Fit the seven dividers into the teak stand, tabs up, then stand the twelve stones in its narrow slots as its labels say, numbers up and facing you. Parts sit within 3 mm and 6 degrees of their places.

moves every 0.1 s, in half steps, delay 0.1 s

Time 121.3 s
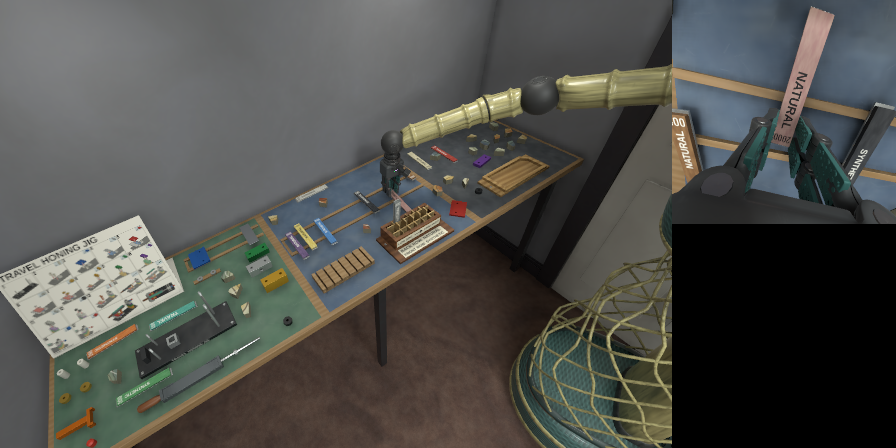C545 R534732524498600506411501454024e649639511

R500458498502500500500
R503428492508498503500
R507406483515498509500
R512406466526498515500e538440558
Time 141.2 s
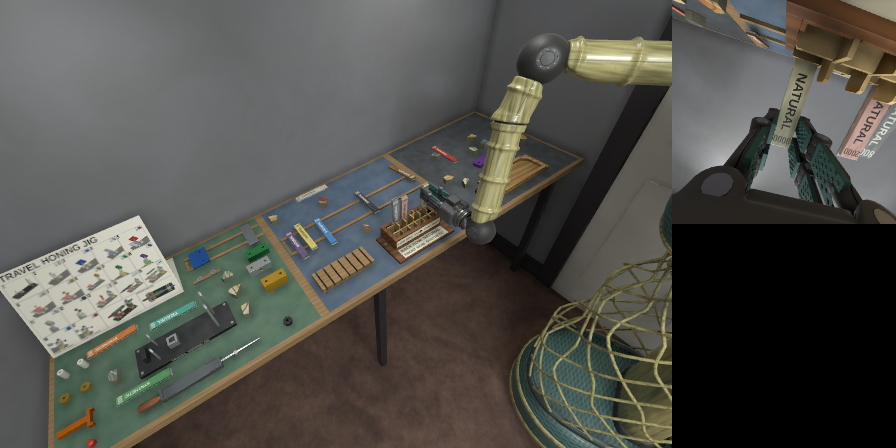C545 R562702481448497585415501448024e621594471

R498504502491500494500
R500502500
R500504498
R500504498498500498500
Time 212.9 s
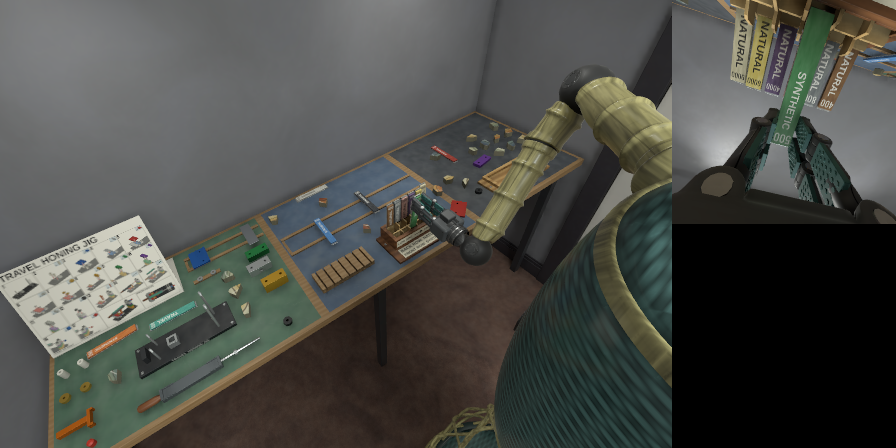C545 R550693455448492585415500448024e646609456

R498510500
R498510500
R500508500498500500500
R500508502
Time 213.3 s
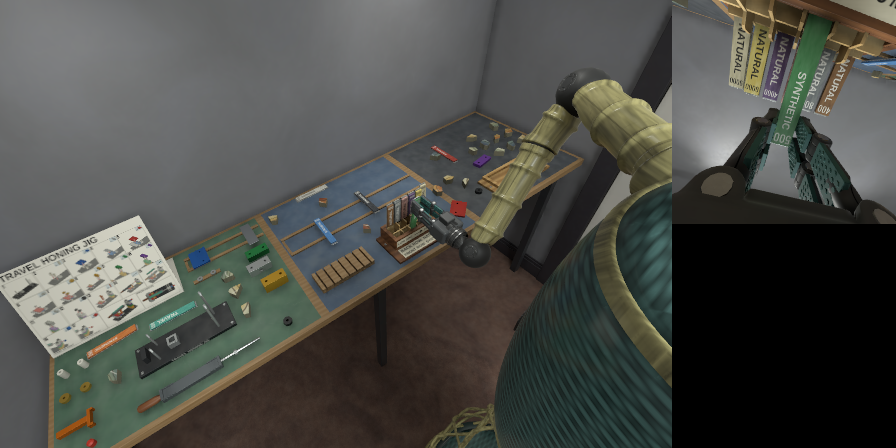C545 R550695455448492585415500448024e644611456

R498508502498500498500
R498508502498500498500
R498508502
R498508500498500500500e504508499
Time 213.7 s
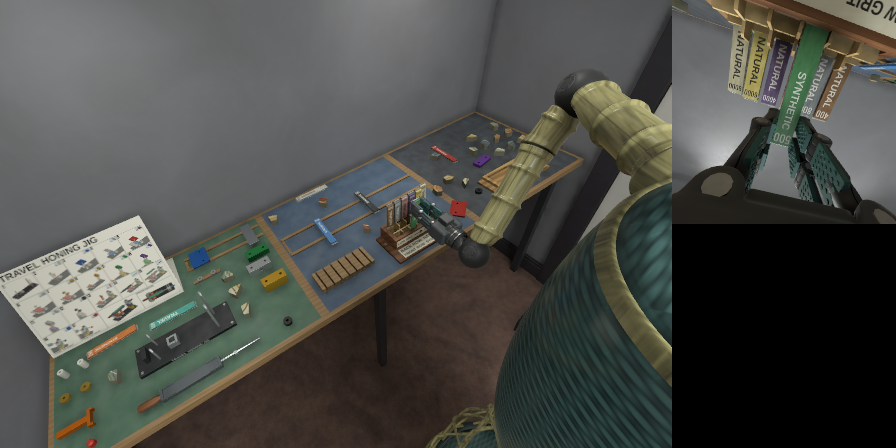C545 R550697455448494585415501448024e644611456

R498508500
R500508500498500500500
R500510500
R498510500498500498500
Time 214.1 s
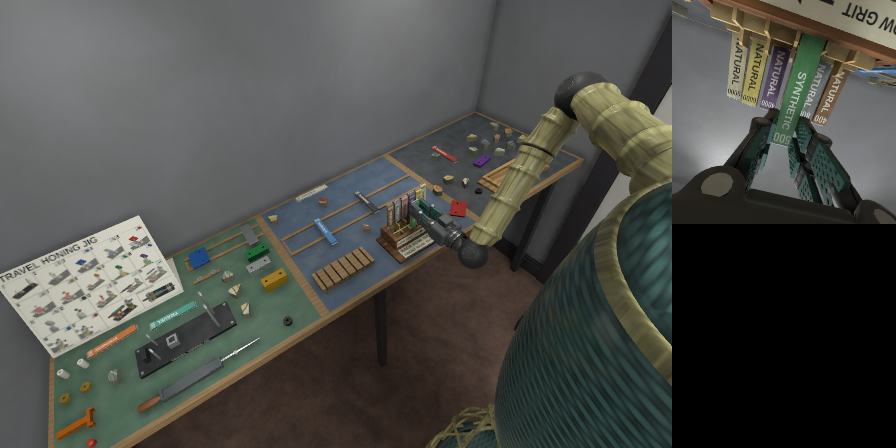C545 R550699456448495585415500448024e644613456

R498508500
R498508500
R500508500498500500500
R498508500
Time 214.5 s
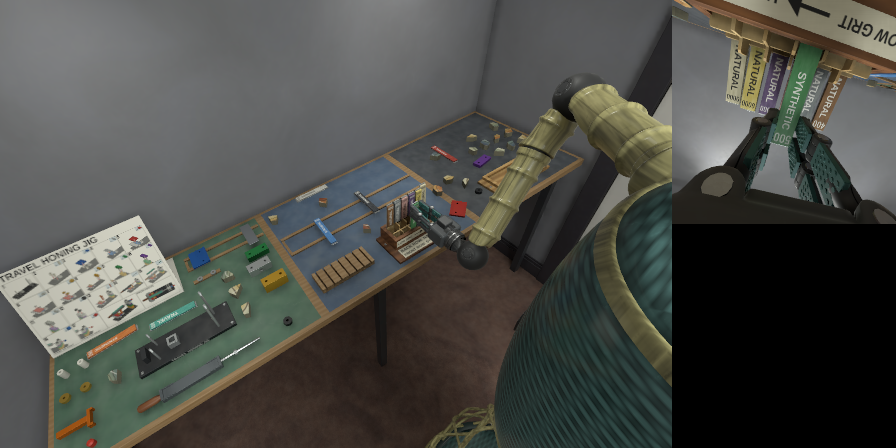C545 R549701456448496585415500448024e643614456

R498506500
hold
hold
R500498502495500495500
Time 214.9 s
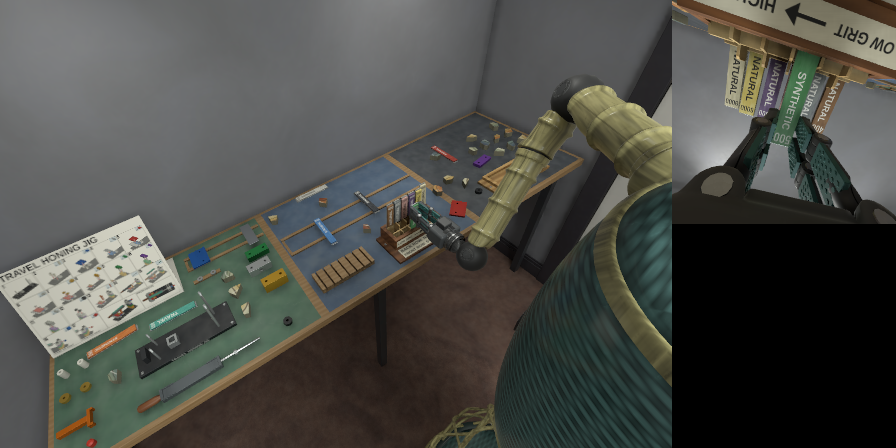C545 R549703456448497585415500448024e642614456

R497500506491500492500
R497502504491500494500
R500502500
R500504498
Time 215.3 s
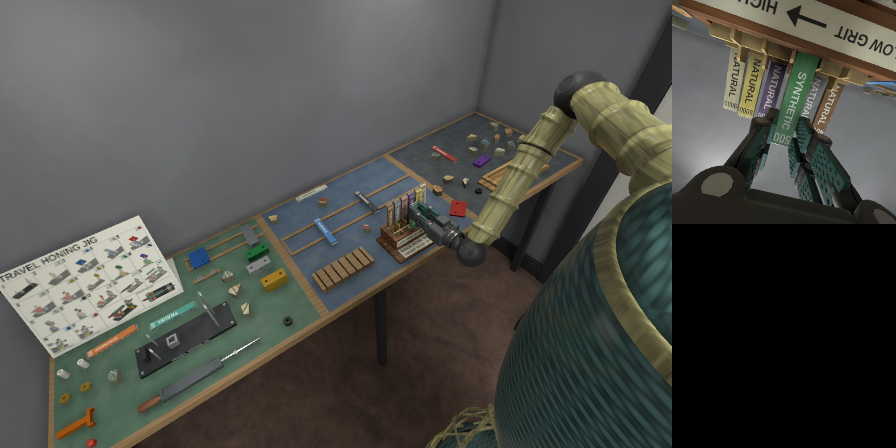C545 R549703457448503585415501448024e643612456

R501506496498500498500
hold
R500500498498500500514
hold
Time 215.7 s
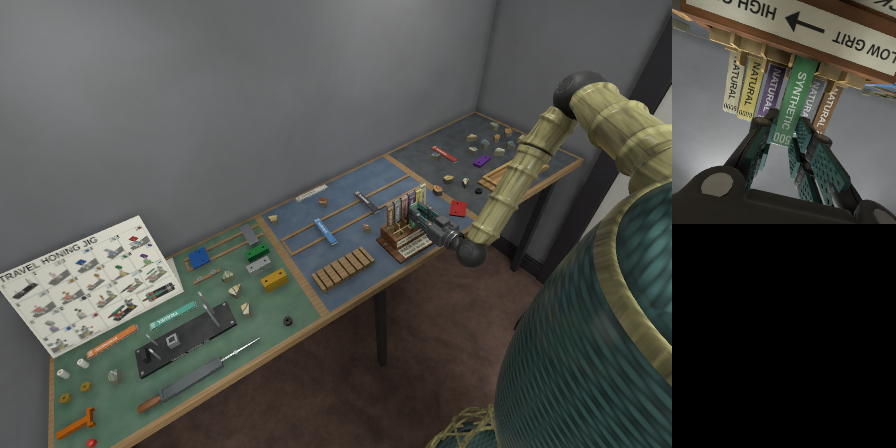C545 R549704457448503585415501448024e643612456

hold
hold
hold
hold
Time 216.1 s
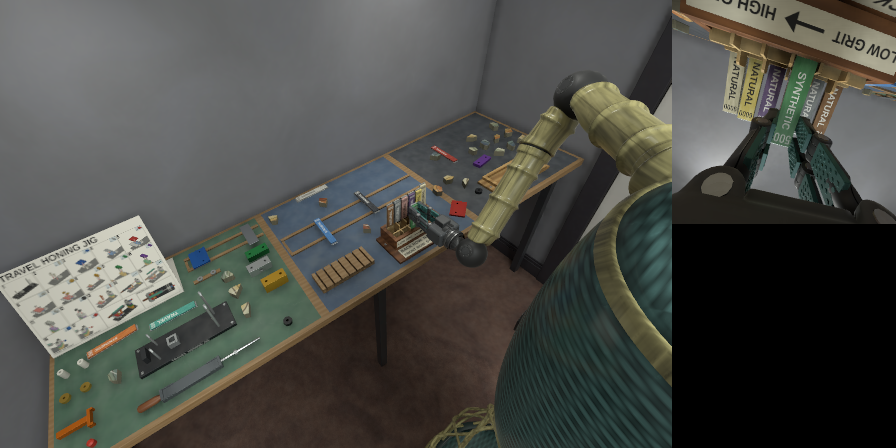C545 R549704457448503585415500448028e643612456

R500500498
R503500494
R506498489
R515494482496500497500
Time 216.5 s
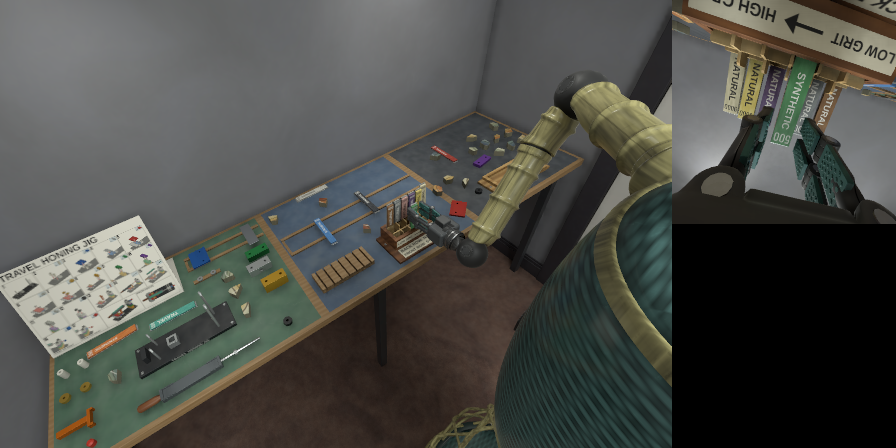C545 R549704457448504585415500448038e644612456

R523490484491500494462
R524480514480500486500e561452491
R524470549469500480500
R523462563463500477500e634434465
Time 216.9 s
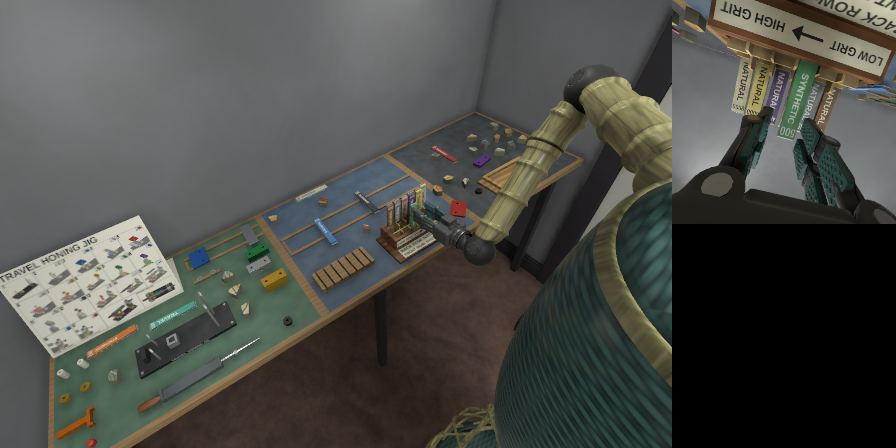C545 R553702456448513585415501448038e651607455

R522462561461500477500e645462453
R522462559463500479500e624468453
R516460558465500480500e582454464
R510458557465500478500
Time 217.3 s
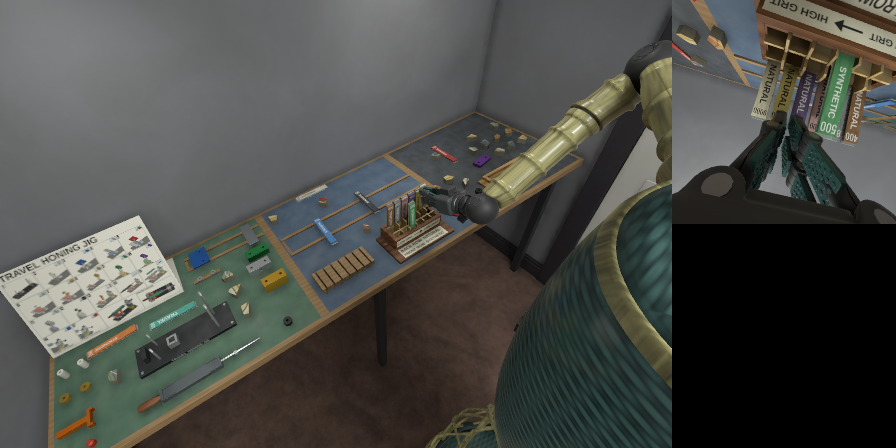C545 R558694469454544577414501448000e677596447

R505458552463500477500
R503458551465500480500
R496476546474500485500
R489502541484500489500e464464510
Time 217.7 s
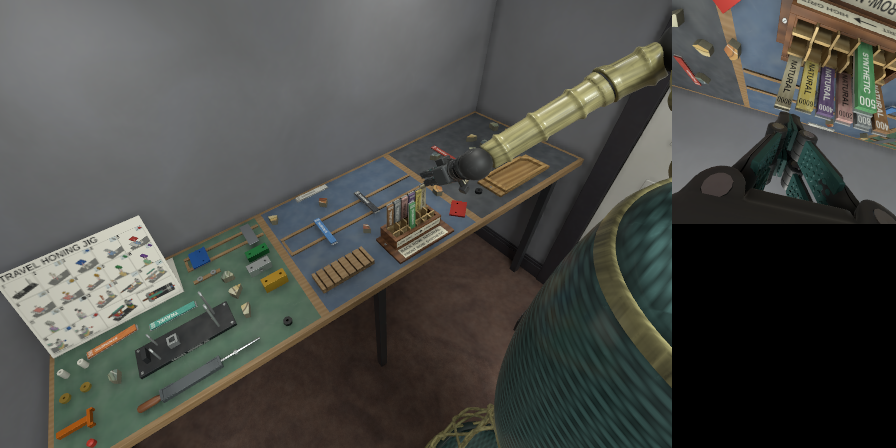C545 R560686481462568562415501448000e682581443

R486522532
R486528524
R489528518
R489526518
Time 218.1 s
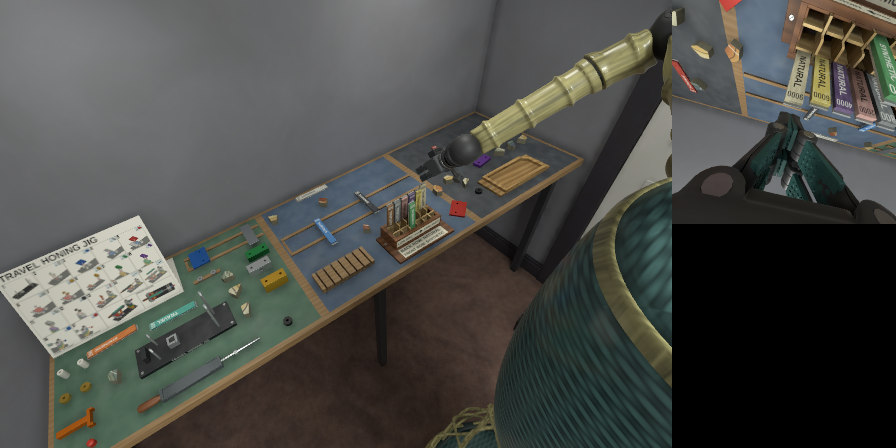C545 R557689488466575557415501448000e675577445

R490520512
R493514507
R500508498
R505502493
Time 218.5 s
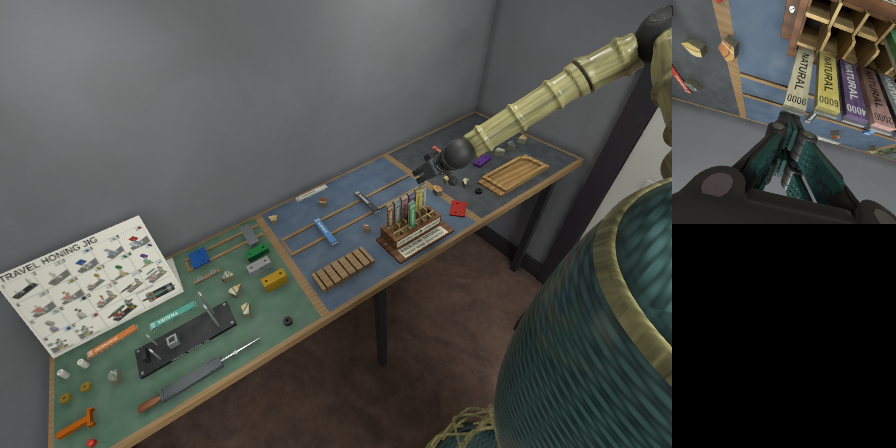C545 R555693491466575557415501448000e671578447

R506500491
R503498492
R504490491
R504480489
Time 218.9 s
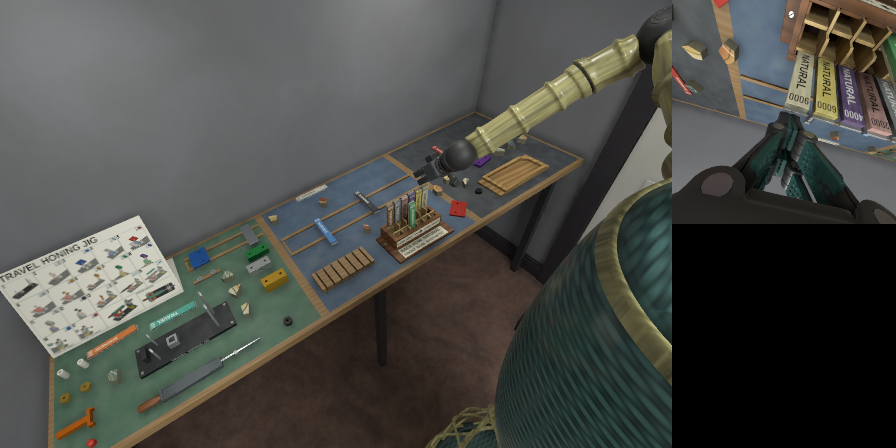C545 R556694490466574557415501448000e672579447

R509464481
R515452472e538486480
R515456472e540490481
R512470478
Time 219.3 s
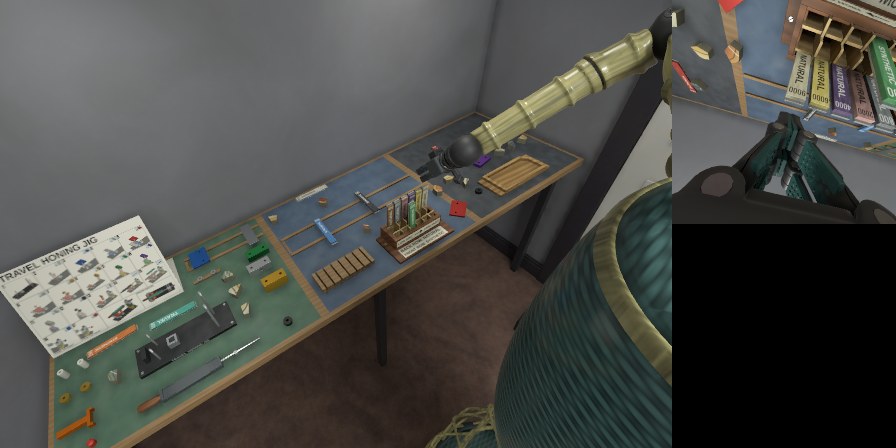C545 R558687486465574557415501448000e677576444

R506484489
R500494498
hold
hold
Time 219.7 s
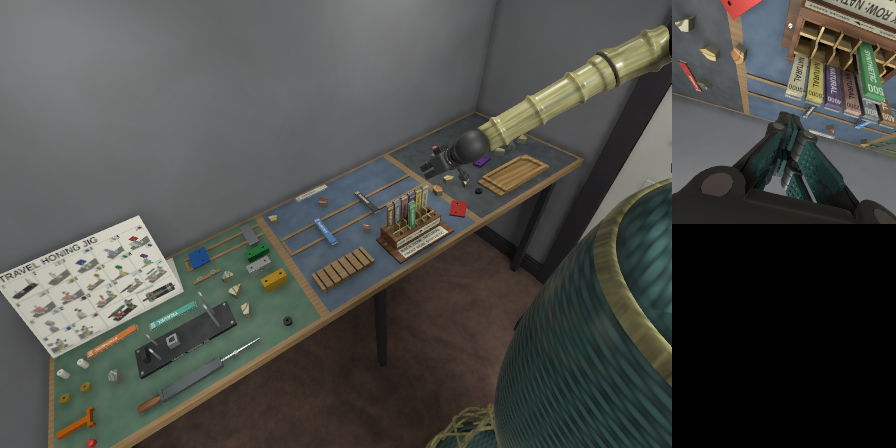C545 R560682483466574557415501448000e681575442

R480506498496500497538
R456514498491502494500
R423526498485502491500e388470535
R399536498480502488500e353470539
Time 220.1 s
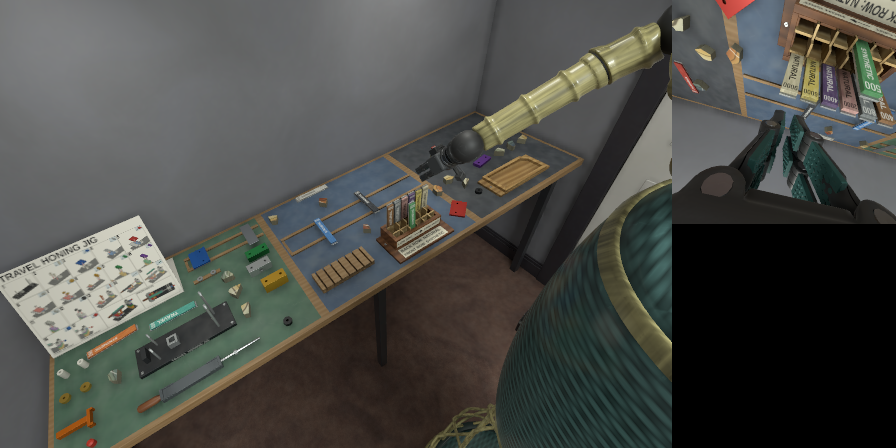C545 R556684483467577555415501448021e674572445

R385542496478502486500e333472535
R381542495476502486500e331478525
R379544493476502486500e335494515
R379542493476502488500e344514509
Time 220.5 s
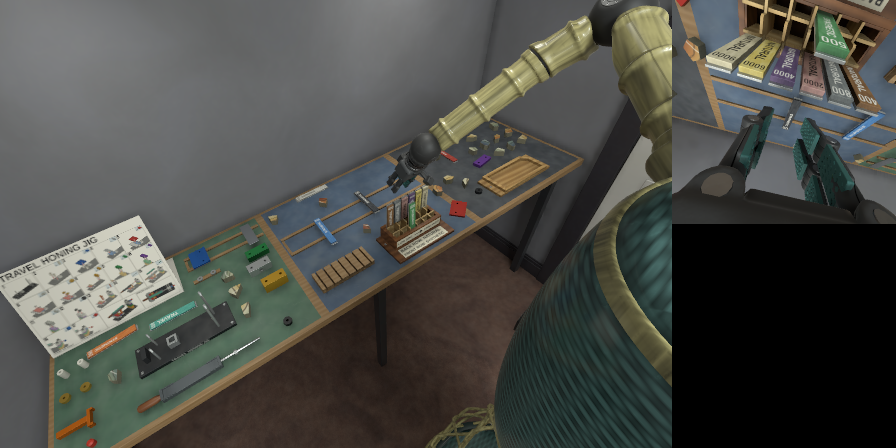C545 R533693483476587542414501449038e640567452

R381546493476500488500e361530504
R383546493476500488500e370550501
R383548493478502488500e379566497
R381548493478502488500
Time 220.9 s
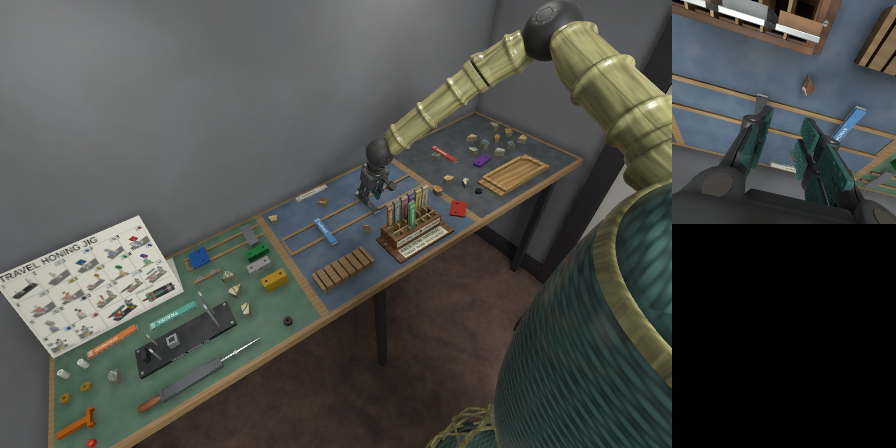C545 R507703482486596526413501450038e608573452

R381548493478502488500
R383544495478502488500
R391544497480502488500
R401540496483502491500
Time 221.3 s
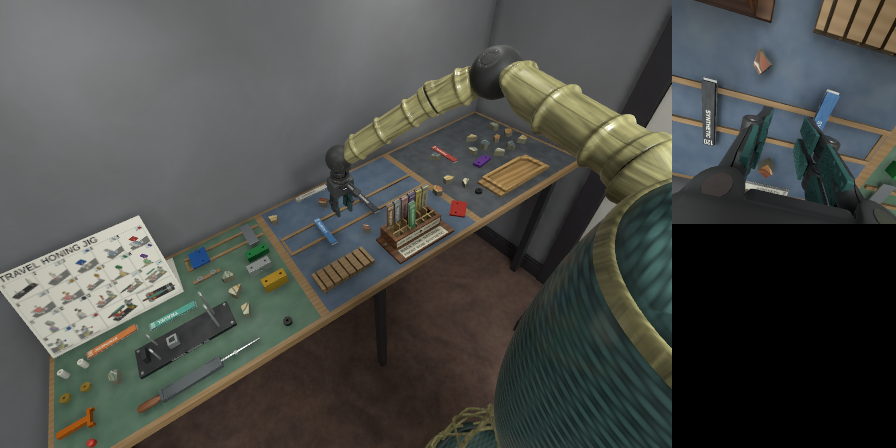C545 R481713480496600508413501451038e582592449

R427530497489502494500
R456518498492500497500
R482506501
hold
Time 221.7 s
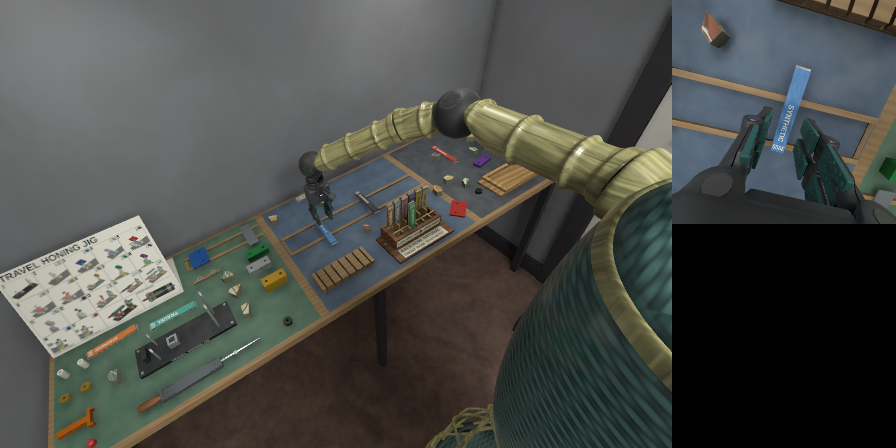C545 R464720479502600497413501452038e563609440

hold
hold
hold
hold
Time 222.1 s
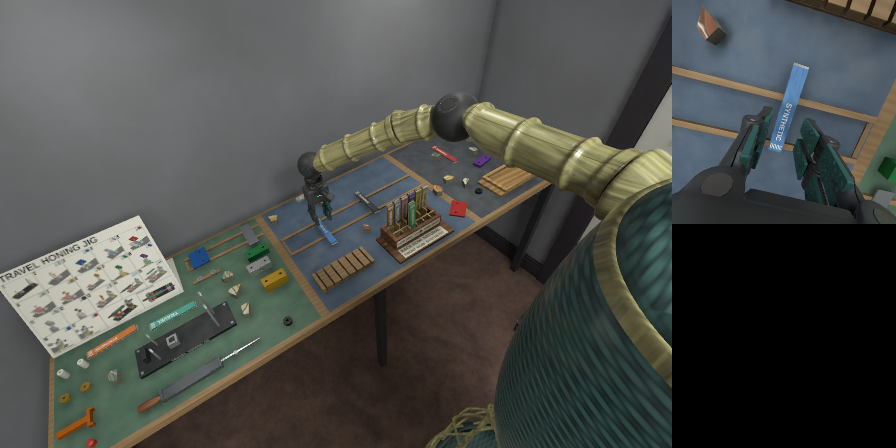C545 R464720479502600497413500451038e563610440

R500500502
R501500504
hold
hold
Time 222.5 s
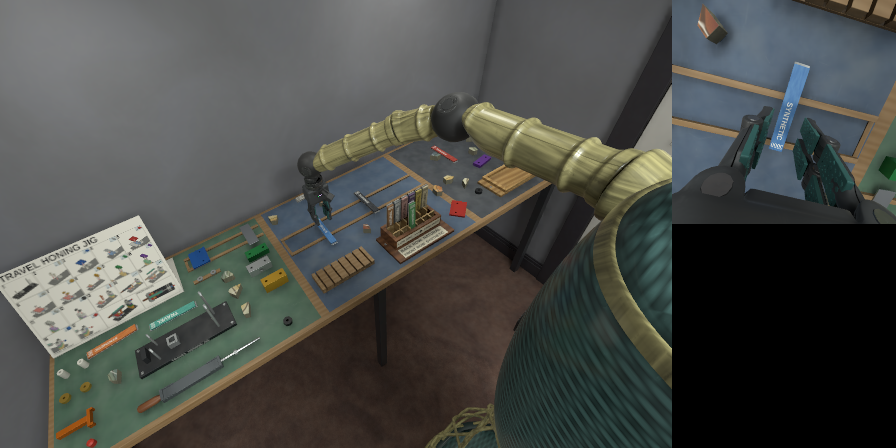C545 R464720480502600498413500451038e563610440

hold
R492510511500500500495
R484524523
R476542534
